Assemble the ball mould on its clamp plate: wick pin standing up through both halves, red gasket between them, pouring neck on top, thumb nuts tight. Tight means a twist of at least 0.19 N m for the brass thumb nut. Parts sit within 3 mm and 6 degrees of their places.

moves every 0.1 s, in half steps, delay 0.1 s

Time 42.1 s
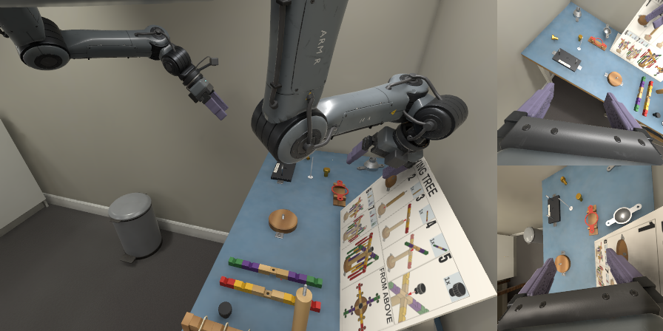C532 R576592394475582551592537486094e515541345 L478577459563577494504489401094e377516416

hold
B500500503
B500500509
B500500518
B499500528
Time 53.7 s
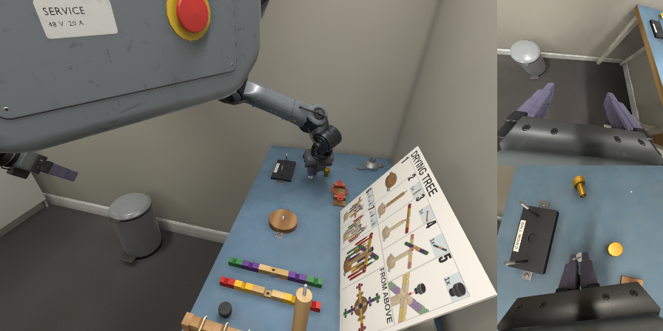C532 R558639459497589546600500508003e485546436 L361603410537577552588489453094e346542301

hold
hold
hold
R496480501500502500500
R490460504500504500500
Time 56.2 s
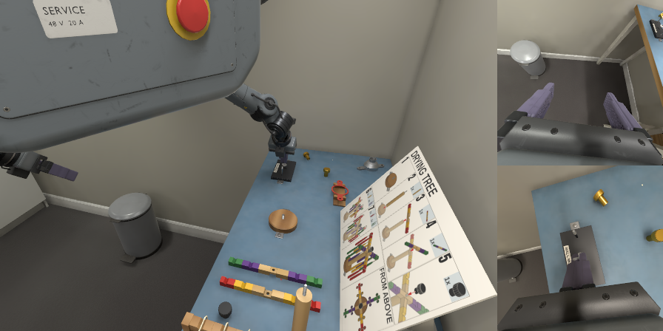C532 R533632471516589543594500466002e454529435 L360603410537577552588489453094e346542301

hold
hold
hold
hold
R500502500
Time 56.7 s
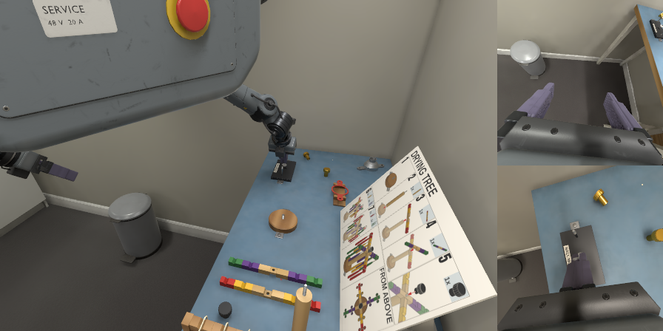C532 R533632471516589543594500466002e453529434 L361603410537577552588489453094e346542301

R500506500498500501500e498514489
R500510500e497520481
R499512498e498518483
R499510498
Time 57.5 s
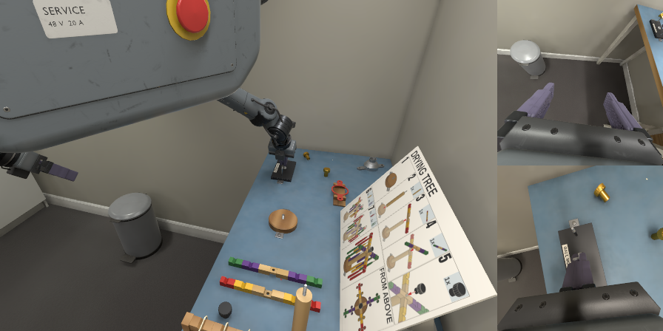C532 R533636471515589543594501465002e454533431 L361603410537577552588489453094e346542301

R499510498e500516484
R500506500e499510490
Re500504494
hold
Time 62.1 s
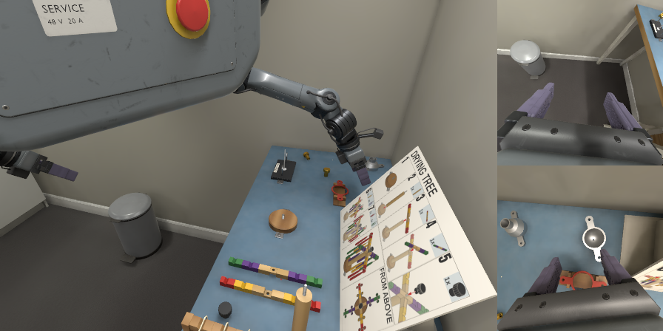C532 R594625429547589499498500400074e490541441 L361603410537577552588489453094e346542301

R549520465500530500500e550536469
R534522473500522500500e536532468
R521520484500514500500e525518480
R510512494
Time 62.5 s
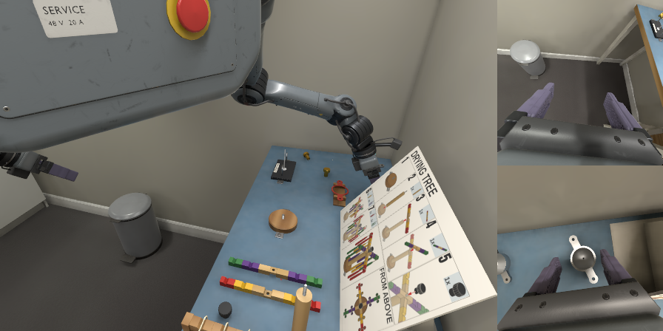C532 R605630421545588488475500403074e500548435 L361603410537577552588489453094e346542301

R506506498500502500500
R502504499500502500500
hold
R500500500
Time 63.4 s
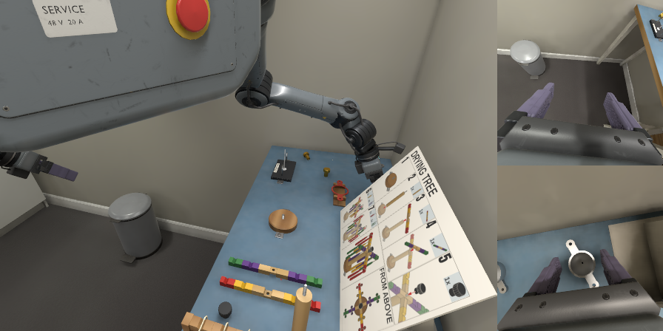C532 R607632420545588487472500404074e503549434 L361603410537577552588489453094e346542301

R500538500500498500500
R501534502e504518478
R500530500e500522473
R499526498e501516477
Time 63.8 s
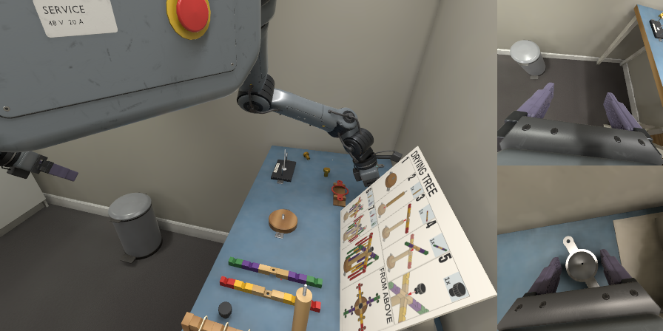C532 R607640420545588487473500404074e504552431 L361603410537577552588489453094e346542301

R500514500
hold
hold
R498500501500500500460
R498500501500500500460
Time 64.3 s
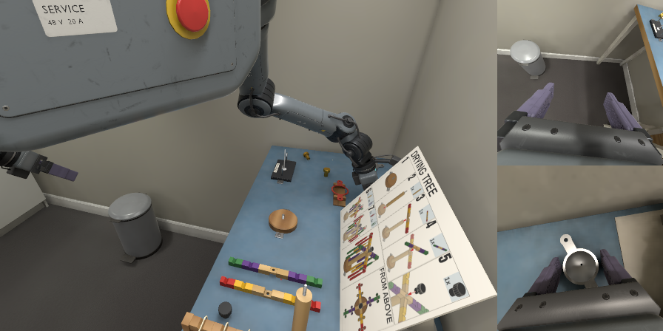C532 R607643420545588487473500404074e504554428 L361603410537577552588489453094e346542301

R500500500500500500460
hold
R500500500500500500460
R500500500500500500490
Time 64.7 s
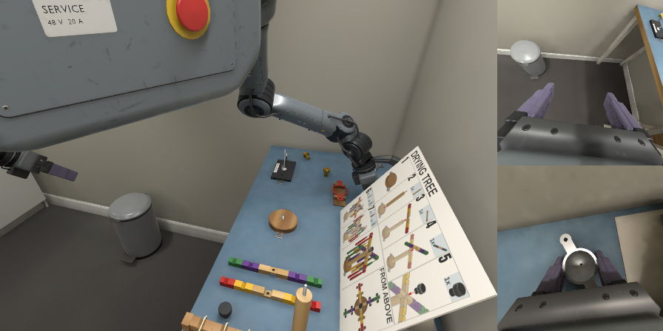C532 R607643420545588487473500404057e504554428 L361603410537577552588489453094e346542301

R500500500500500500490
R500500500500500500490
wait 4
R495480504500498500500
R488462508500494500500
R473456521500486500500
R457458533500478500500
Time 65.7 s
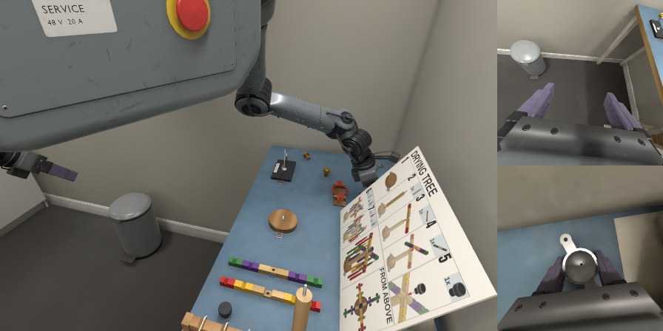C532 R605638421545588488475500403057e502553429 L360603410537577552588489453094e346542301

R446462542500474500500
R442468543500472500500e431494494
R439470546500470500500e430494490
R436472548500470500500e431492488
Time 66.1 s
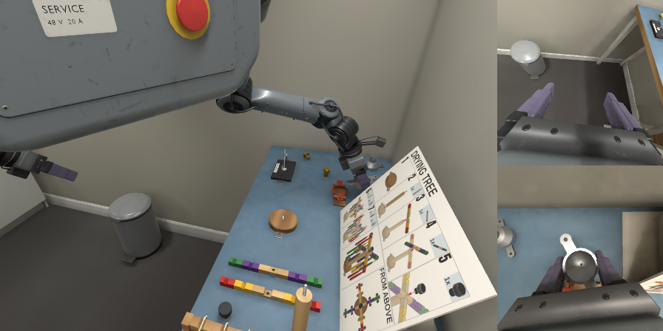C532 R594630429547588497494500400057e487551430 L361603410537577552588489453094e346542301

R433472551500468500500
R431472552500466500500
R430472553500466500500
R427474553500466500500
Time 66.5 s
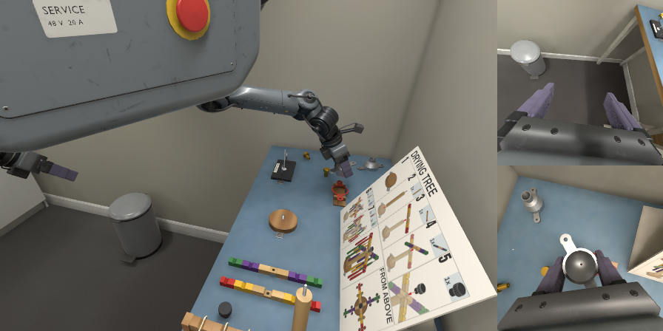C532 R579624441546588508519500402057e472549427 L360603410537577552588489453094e346542301

R429474552500466500500
R429472552500466500500
R427472553500466500500e452486473
R427474553500466500500
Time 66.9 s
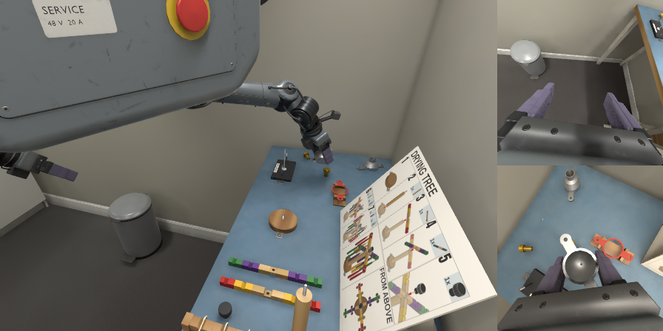C532 R563617453542588520544500410057e459544423 L361603410537577552588489453094e346542301

R427476550500466500500
R430476551500468500500
R432482549500468500500
R435488547501470502500
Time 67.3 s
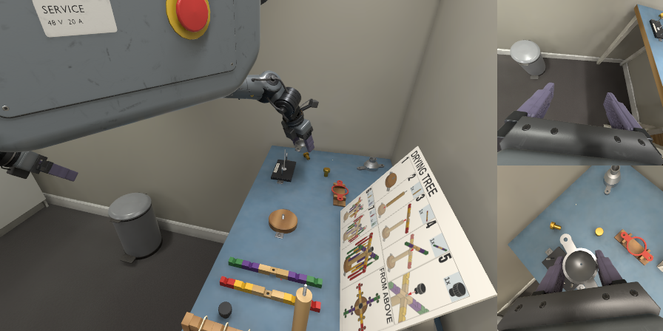C532 R547612465536588530565499424057e450541418 L360603410537577552588489453094e346542301

R445502537501474502500
R457512530500480500500
R475518517500490500500
R491520505
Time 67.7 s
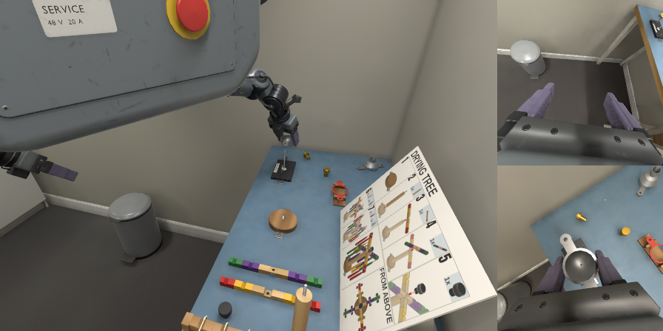C532 R535612473529588537579499439057e445539415 L361603410537577552588489453094e346542301

R502516499
R502508499
hold
R500500500
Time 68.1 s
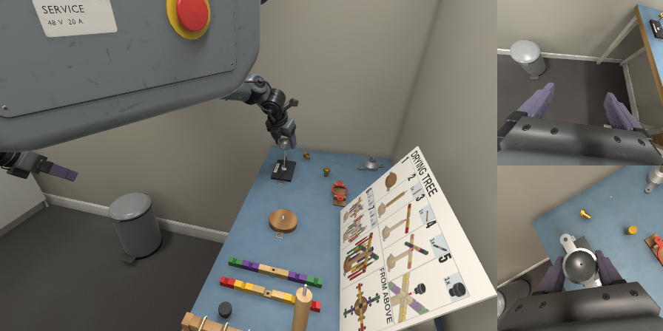C532 R534615474528588537580500440057e446540414 L361603410537577552588489453094e346542301

hold
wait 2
R501502502500498500500
R503506500
R503508497499498498500
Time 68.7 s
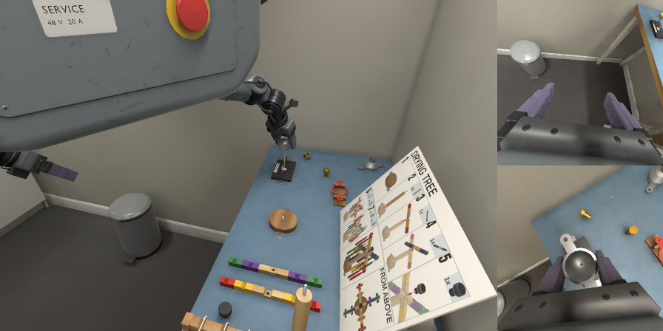C532 R534616474528588537580500440057e446540414 L360603410537577552588489453094e346542301

R502508499
R498510501
R498510501
R500510500
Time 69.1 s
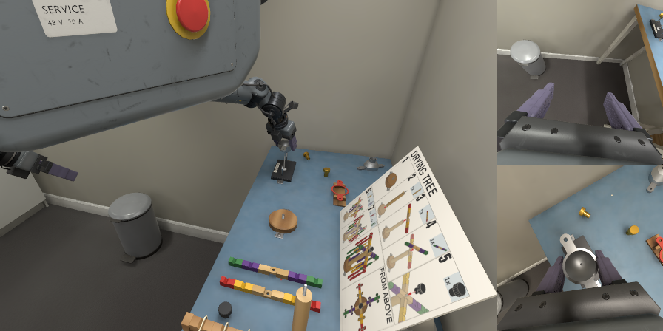C532 R534618474528589537581499441057e446541414 L361603410537577552588489453094e346542301

R500510500
R500510500
R500510500
R500510500
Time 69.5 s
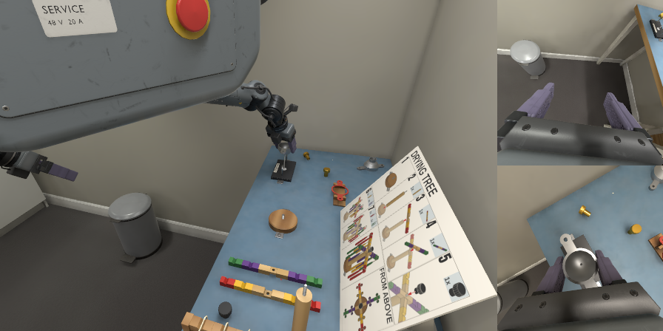C532 R534620474528588537581499441057e447541414 L361603410537577552588489453094e346542301

R500510500
R502510499
R500510500
R500510500
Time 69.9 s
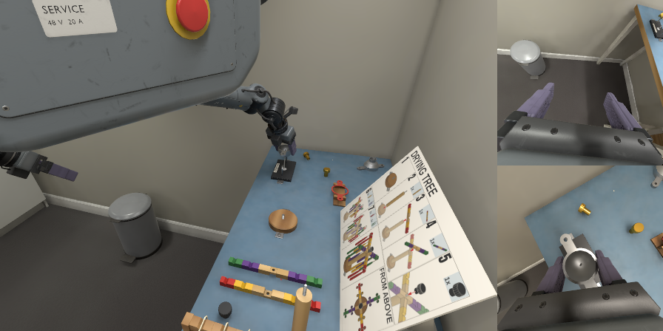C532 R535623474528588537581499441057e447542414 L361603410537577552588489453094e346542301

R500510500
R500510500
R500510500
R500510500
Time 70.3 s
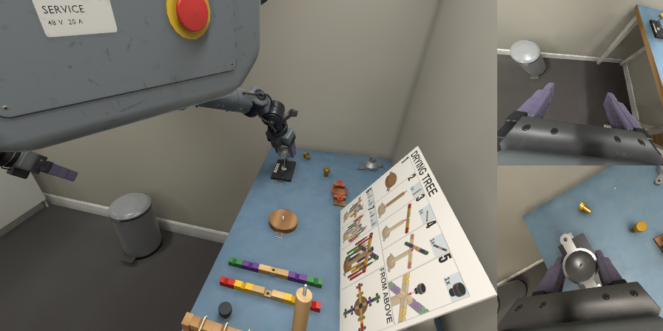C532 R534625474528588537581499441057e448543413 L361603410537577552588489453094e346542301

R500512500
R500510500
R501510502
R501510502
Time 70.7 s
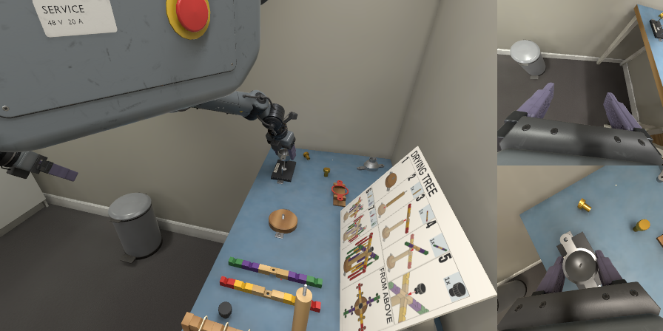C532 R535628474528588537581499441057e449543413 L360603410537577552588489453094e346542301

R500510500
R500510500
R500510500
R502510499
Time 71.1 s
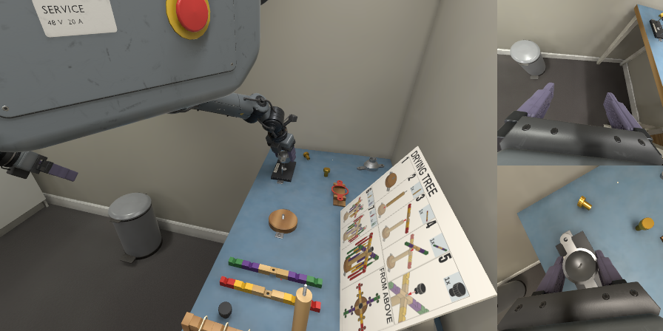C532 R535630474528588537581499441057e449544413 L360603410537577552588489453094e346542301

R500510500
R500510500
R500510500
R500512500
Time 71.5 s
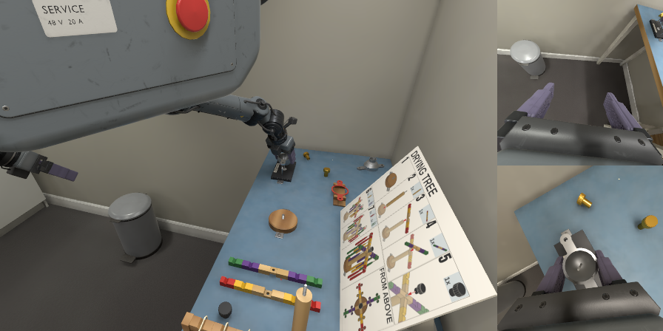C532 R535633474528589537581499441057e450545413 L360603410537577552588489453094e346542301

R500512500
R500510500
R500510500
R500510500
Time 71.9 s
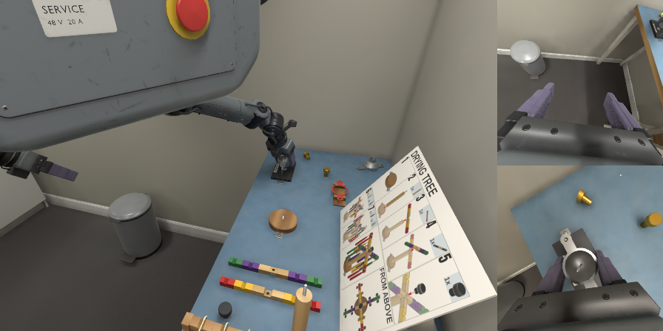C532 R535635474528589537581499441057e451545413 L360603410537577552588489453094e346542301

R500510500
R500510500
R500510500
R500510500
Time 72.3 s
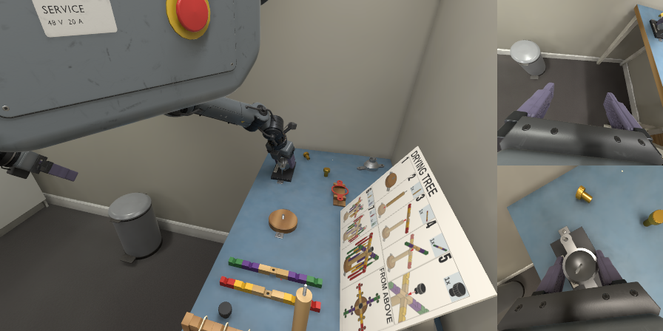C532 R535638474528589537581499441057e452546413 L361603410537577552588489453094e346542301

R500512500
R500510500
hold
R500500500
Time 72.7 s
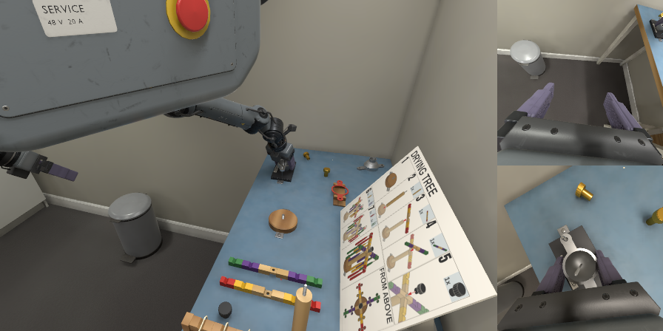C532 R535640474528588537581499441057e453547413 L361603410537577552588489453094e346542301

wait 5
R502500499500500500518
hold
hold
hold
hold
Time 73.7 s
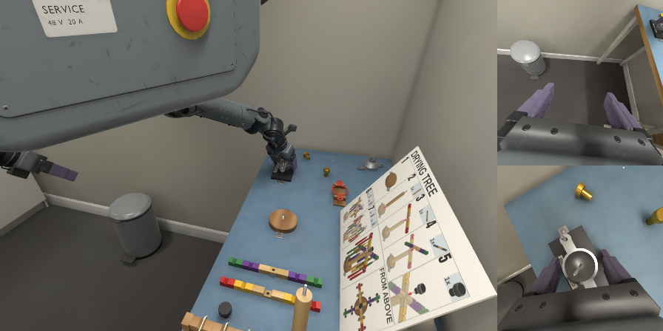C532 R535640474528588537581499441075e453547413 L361603410537577552588489453094e346542301

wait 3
R498480501
R498458501
R498442501
R500434500
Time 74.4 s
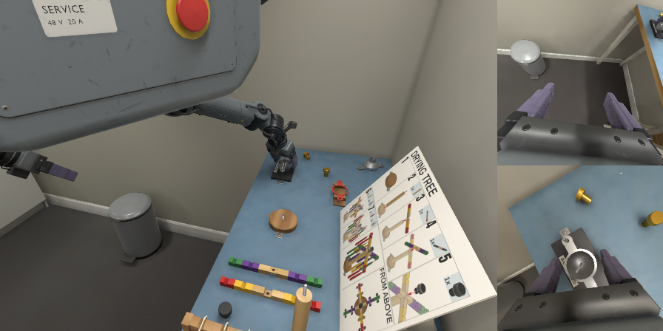C532 R535635474528588537581499441075e451545413 L361603410537577552588489453094e346542301

R503432500
R504434499
R518444484498498501500
R538458467498494501500
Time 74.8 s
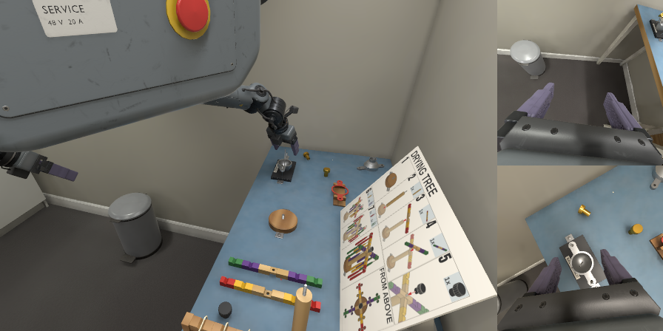C532 R535620474528588537581499441075e447541414 L361603410537577552588489453094e346542301

R553474454500494500500
R559484449500494500500
R562492446498492501500
R566496442500492503500e546538492
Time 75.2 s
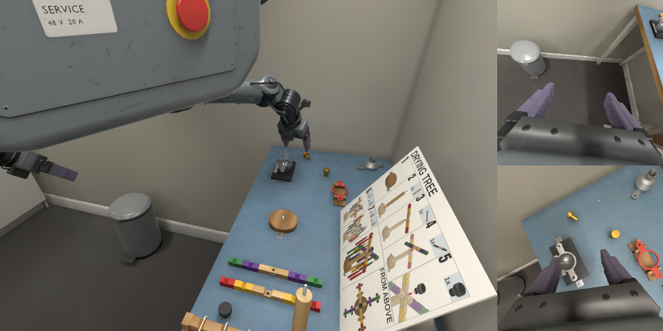C532 R545613465526589538583499444075e451545414 L360603410537577552588489453094e346542301

R571498438501492502500e547536493
R572504434500492500500
R572510437500492500500
R571516438500492500500
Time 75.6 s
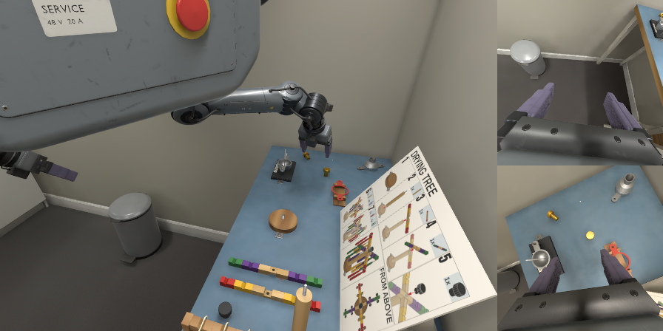C532 R560613451523589540587500450075e462552414 L360603410537577552588489453094e346542301

R565530443500492500500
R554542450498494501500
R541552462498496501500
R527558473500496500500
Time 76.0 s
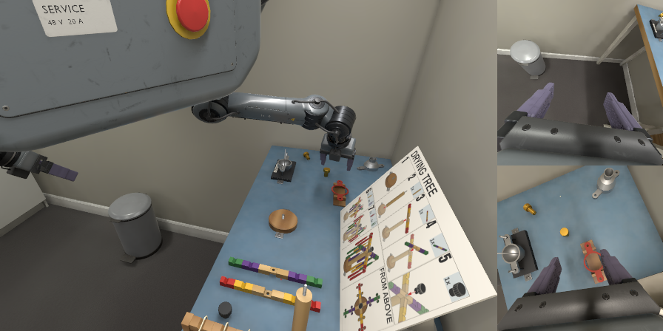C532 R574619438520589541589501455075e475554421 L361603410537577552588489453094e346542301

R514550488
R506536495
R500520497
R502510499
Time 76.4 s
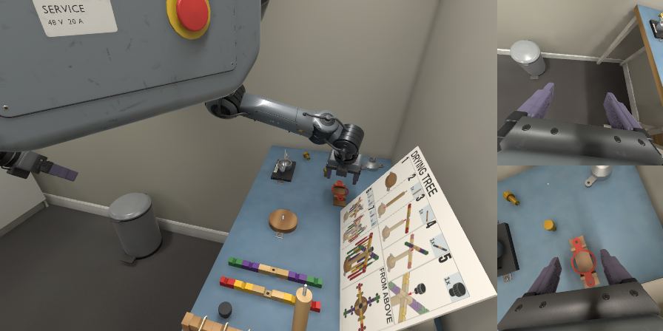C532 R578630434519589541590501457075e483553426 L361603410537577552588489453094e346542301

hold
hold
R500500500
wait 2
R499514498
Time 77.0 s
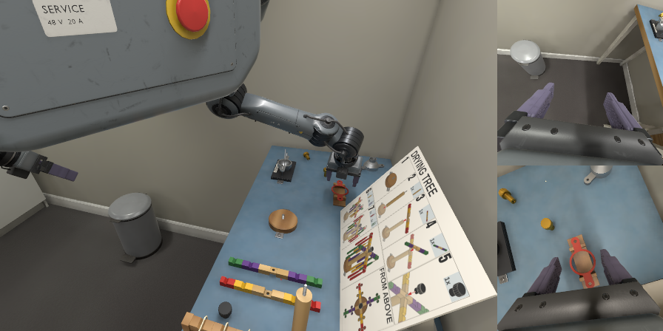C532 R578631434519589541590501457075e484553426 L361603410537577552588489453094e346542301

R499528498
R500534500
R500532500
R499528498
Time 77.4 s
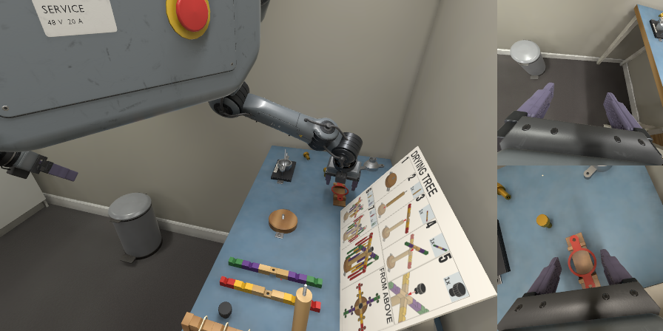C532 R578637434519589541590501457075e486553427 L361603410537577552588489453094e346542301

R500522500
hold
hold
R500500500499500498493
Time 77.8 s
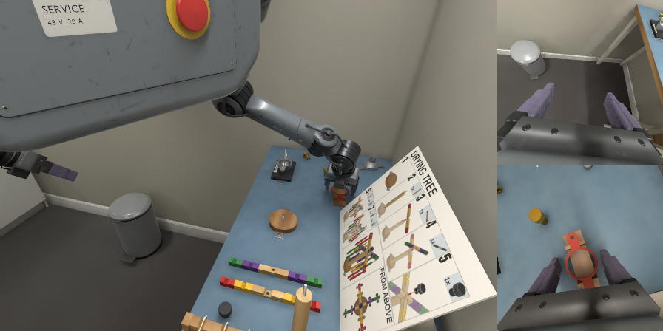C532 R578641434519589541590501457075e488553428 L361603410537577552588489453094e346542301

hold
hold
R500500500
hold
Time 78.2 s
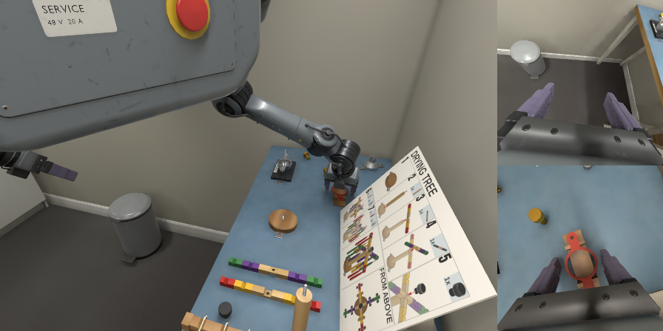C532 R578641434520589541590500457072e488553428 L360603410537577552588489453094e346542301

R500500500501500502493
hold
R500500500500500500493
hold
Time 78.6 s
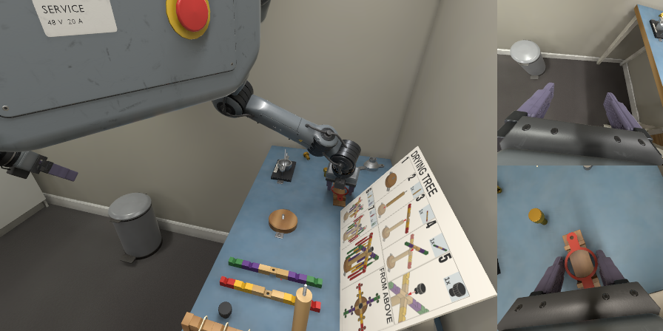C532 R578641434519589541590500457061e488553428 L361603410537577552588489453094e346542301

R499500498500500500493
hold
R500500500500500500493
hold
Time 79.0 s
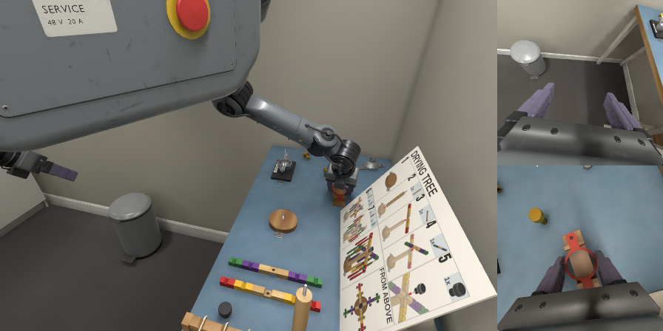C532 R578641434519589541590500457057e488553428 L361603410537577552588489453094e346542301

hold
R500502500502500509500
R500504500505500517500
R500506500506500519500
R497506500505500517500
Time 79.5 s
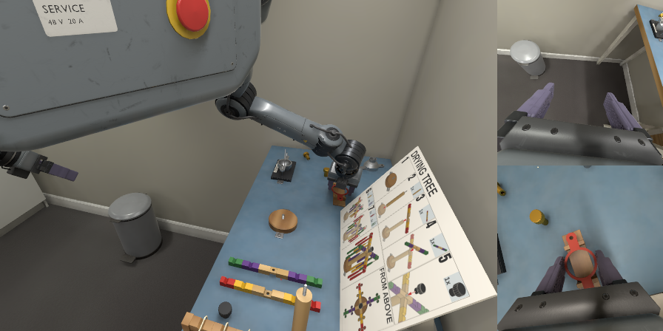C532 R578641434512589543590508457058e490554426 L361603410537577552588489453094e346542301

R497506500502500511500
R500502500
R500500500
R500496500500500497500
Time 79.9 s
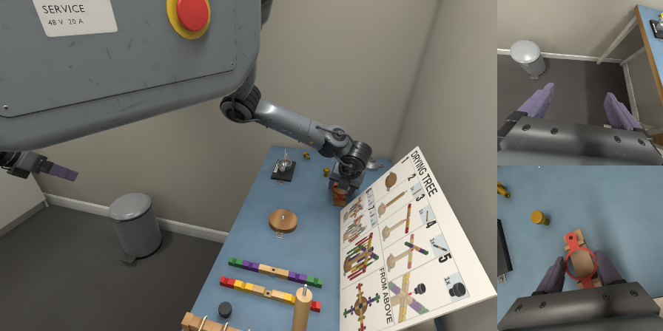C532 R578641434507589545589515457057e493556424 L361603410537577552588489453094e346542301

R500488500498500491500
R500480500496500490500
R498480501497500487500
R500480500497500484500
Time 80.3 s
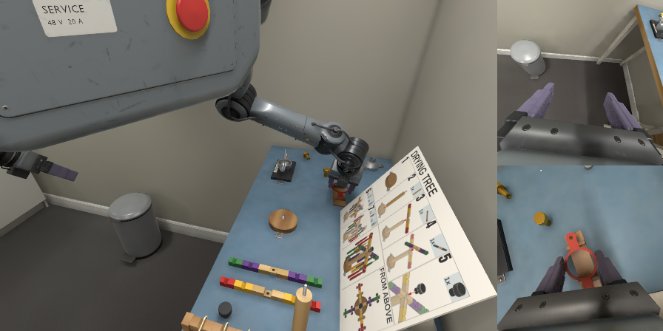C532 R578638434512589543590509457057e490555425 L360603410537577552588489453094e346542301

R500484500497500487500
R500490500498500491500e483498499
Re489500496
hold
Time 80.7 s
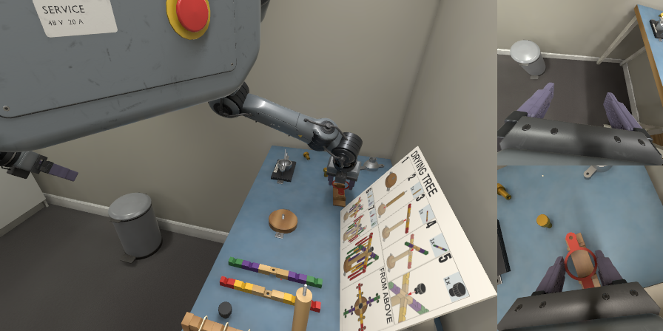C532 R578635434520589541590500457057e485553427 L361603410537577552588489453094e346542301

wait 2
R500500500
hold
R498496501
R492484507
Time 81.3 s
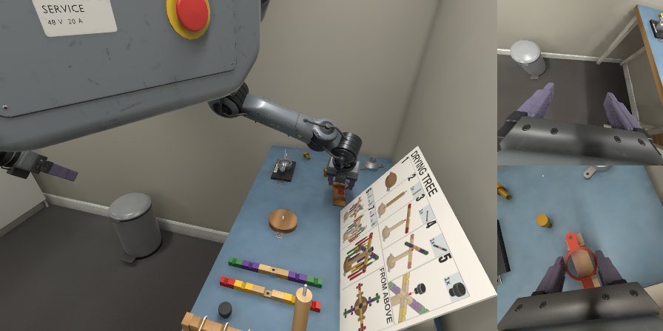C532 R578635434520589541590500457057e485553427 L361603410537577552588489453094e346542301

R482470516
R465464530
R453466541
R446468547
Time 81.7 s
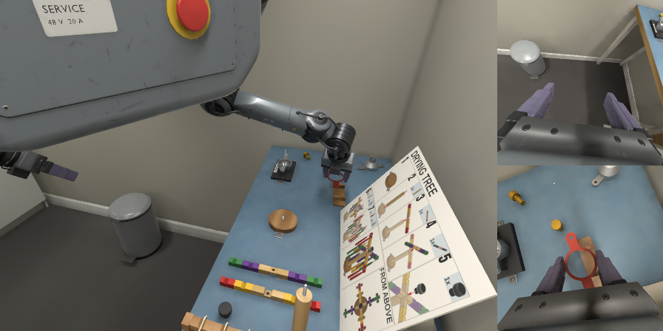C532 R573629438520589541590500457057e479552427 L361603410537577552588489453094e346542301

R443470550
R437472555500502500500
R434472558
R431474561
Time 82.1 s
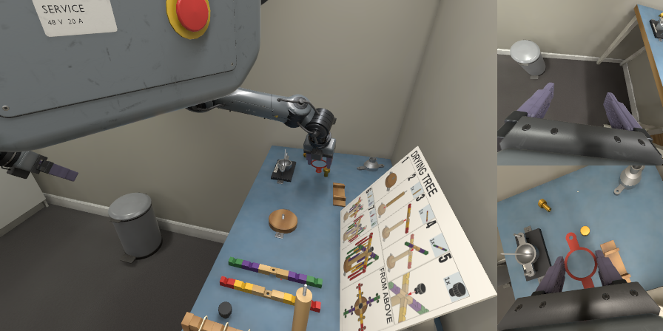C532 R560622450520589541590500456057e465547424 L361603410537577552588489453094e346542301

R429476562e447478480
R429480562
R431484558
R437490555
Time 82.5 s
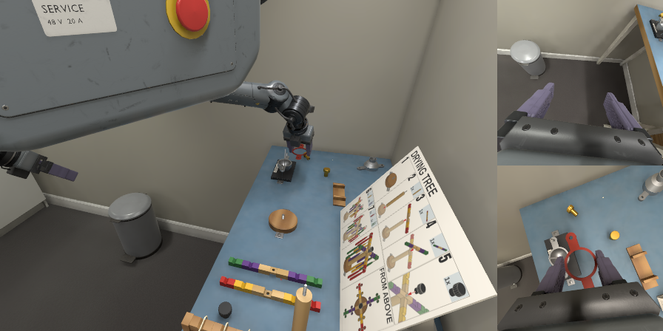C532 R544617464520589541590500456057e453542421 L360603410537577552588489453094e346542301

R444500549
R464514532
R482526516
R494532505
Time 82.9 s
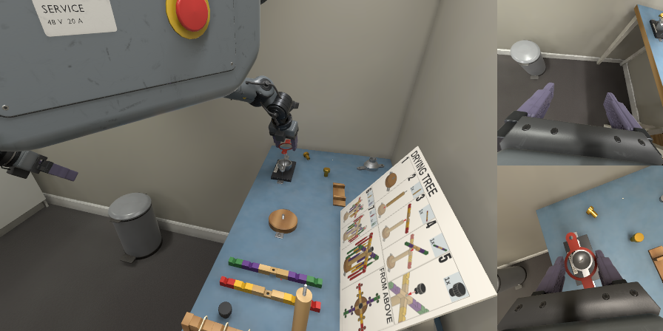C532 R534618473520589541590500456057e447537421 L360603410537577552588489453094e346542301

R498532501
R500530500500502500500
R500530500
R502526499
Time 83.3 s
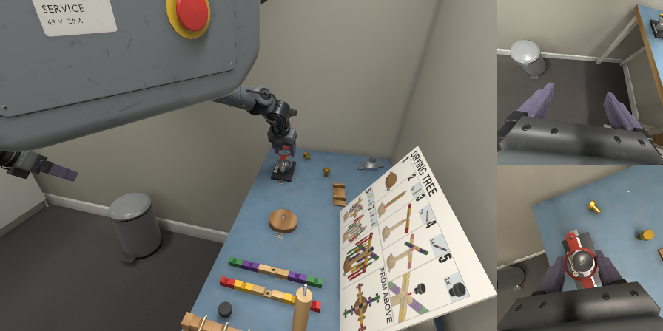C532 R533625474520589541589500455057e448538421 L361603410537577552588489453094e346542301

R502522499
R500514500
R500506500
R500502500
